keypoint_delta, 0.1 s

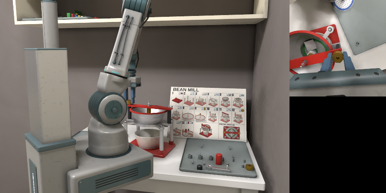R -77 259 1357, 0 100 0, -83 0 55, 29. Base. Camera 495, 0 17 98, 100 0 0

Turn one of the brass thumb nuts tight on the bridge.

R500500500487500499514500501 B500500500
